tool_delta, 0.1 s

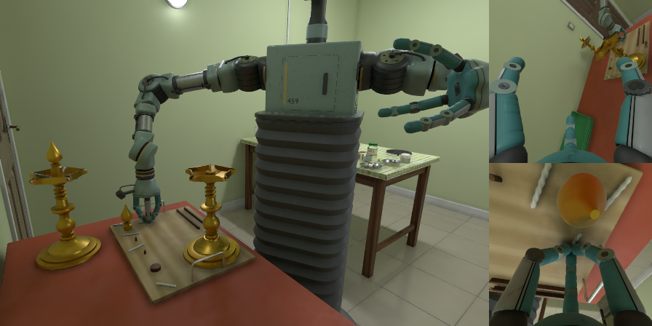R -326 434 881, 0 100 0, -35 0 94, 2, tips 0 -8 145, 8 6 145, -7 5 145. L 268 7 497, -98 10 17, 20 43 88, 142, tips 0 82 147, 71 -41 147, -71 -41 147. Base. Camera 459, 0 25 97, 100 -1 0

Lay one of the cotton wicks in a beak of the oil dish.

R498500502500500500498t500503499i496497498m504496498 L500500500500500500500 B500500500
